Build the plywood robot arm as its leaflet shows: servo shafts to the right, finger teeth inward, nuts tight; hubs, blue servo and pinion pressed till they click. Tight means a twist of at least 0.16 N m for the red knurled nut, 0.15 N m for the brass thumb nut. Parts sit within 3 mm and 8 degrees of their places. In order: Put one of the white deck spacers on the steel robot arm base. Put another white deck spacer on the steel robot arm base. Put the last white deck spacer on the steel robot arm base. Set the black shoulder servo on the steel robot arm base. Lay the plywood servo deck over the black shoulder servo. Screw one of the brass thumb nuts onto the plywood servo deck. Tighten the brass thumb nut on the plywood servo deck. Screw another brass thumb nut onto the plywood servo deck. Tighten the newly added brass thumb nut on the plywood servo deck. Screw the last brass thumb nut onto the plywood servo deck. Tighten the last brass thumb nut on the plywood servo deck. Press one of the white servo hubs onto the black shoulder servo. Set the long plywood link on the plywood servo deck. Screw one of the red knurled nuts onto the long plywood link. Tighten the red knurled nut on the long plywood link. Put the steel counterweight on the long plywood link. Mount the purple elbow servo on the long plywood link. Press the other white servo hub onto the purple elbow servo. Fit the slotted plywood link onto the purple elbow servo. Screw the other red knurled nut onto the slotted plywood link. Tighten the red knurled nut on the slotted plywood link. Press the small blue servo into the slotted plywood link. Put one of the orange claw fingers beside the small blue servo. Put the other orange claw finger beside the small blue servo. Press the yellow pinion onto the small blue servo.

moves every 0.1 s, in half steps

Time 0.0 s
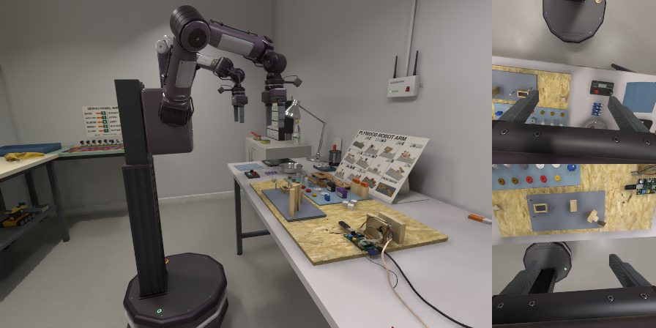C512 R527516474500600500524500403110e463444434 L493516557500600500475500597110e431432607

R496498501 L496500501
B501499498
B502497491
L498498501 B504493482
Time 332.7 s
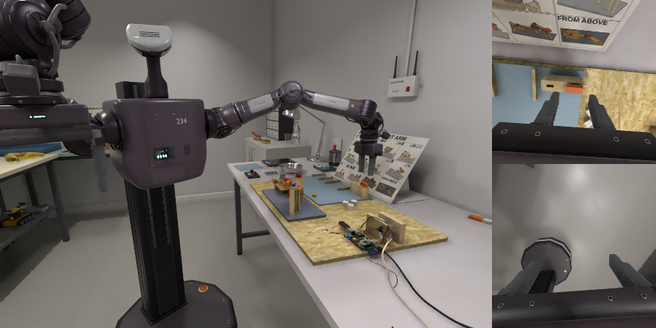C512 R431528330500600500426500433110e365456369 L625569492500600500522500402046e544488493

hold
hold
L496498499
hold
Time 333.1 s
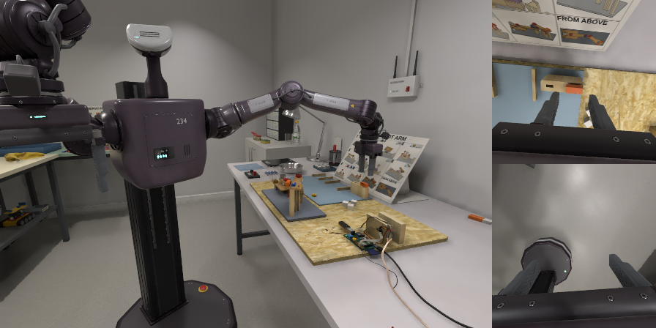C512 R431528330500600500426500433110e365456369 L625570492500600500522500402046e544488493

hold
L496498499
L496498499
hold
L496506499
L496524499
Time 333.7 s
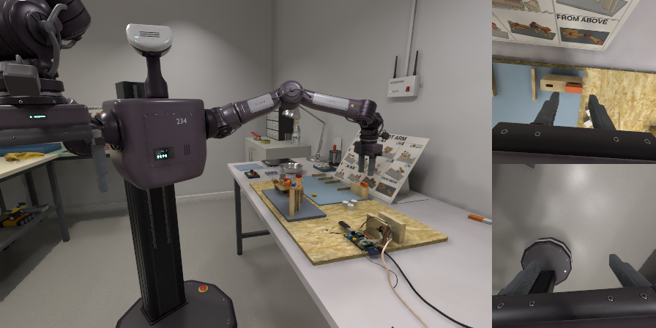C512 R431528330500600500426500433110e365456369 L625570492500600500522500402046e544488493

L496538501
L496544501
L496540499
L496530499
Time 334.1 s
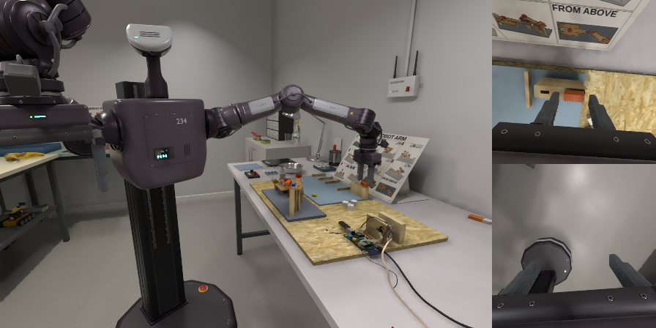C512 R431528330500600500426500433110e365456369 L625580492500600500522501402046e545492494

L496518501
L498506501
hold
hold
L496496499500502500460
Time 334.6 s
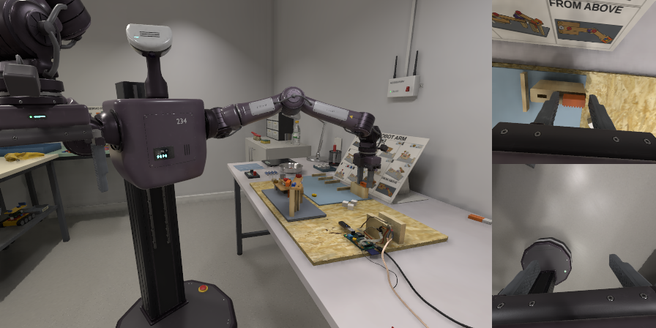C512 R431528330500600500426500433110e365456369 L625583492500600500522500402046e546493494

L496496499500502500460
L496498501500500500460
hold
L496498501499500498462
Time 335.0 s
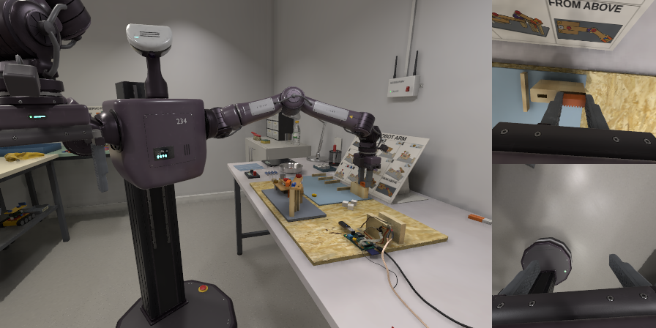C512 R431528330500600500426500433110e365456369 L625583492500600500521500402033e546493494

hold
hold
hold
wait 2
L497476499
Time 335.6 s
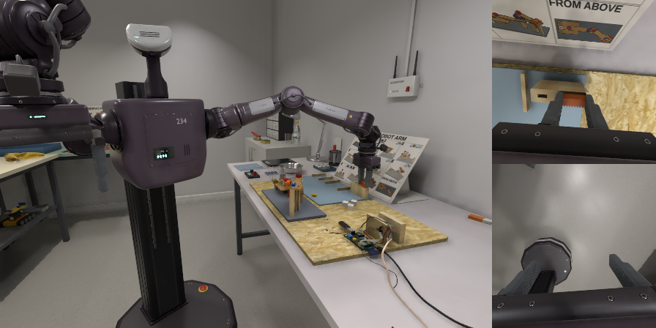C512 R431528330500600500426500433110e365456369 L625582492500600500521500402033e545493495

L497452499
L496424499
L489408498500502500500
L462418482501508502500
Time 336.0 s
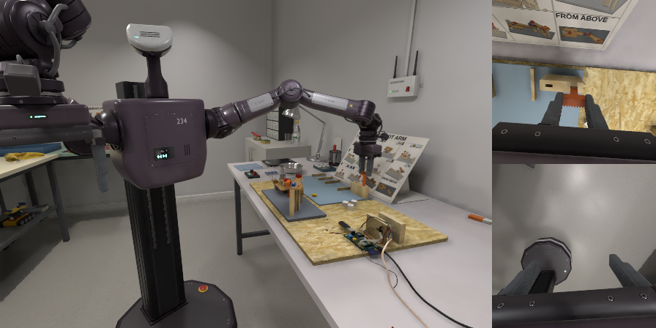C512 R431528330500600500426500433110e365456369 L624568491501600500520500402033e543485494

L433438467501512502500
L415454460500516500500
L408464457500520500500
L405470454501520502500e462462548
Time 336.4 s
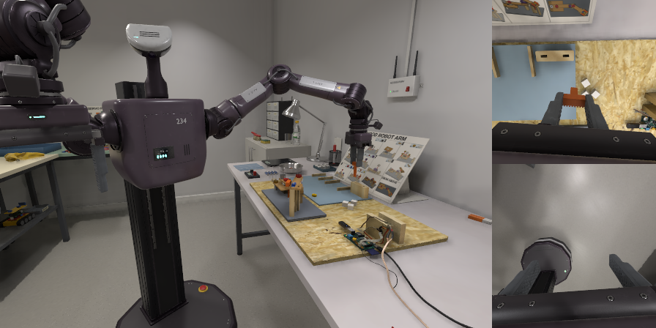C512 R431528330500600500426500433110e365456369 L608557483501600500508500400033e534470504

L404474452501520502500
L405476454501520502500
L405478454501520502500
L404480452499520503500
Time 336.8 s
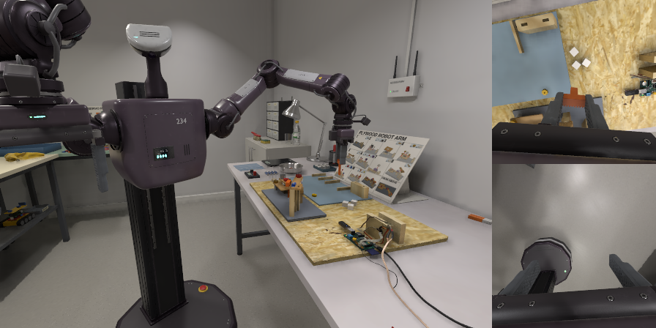C512 R431528330500600500426500433110e366456369 L588552472501600500493500400033e525465513

L404482452498520501500
L402484452500520500500
L404488452501520502500
L404490452501520502500
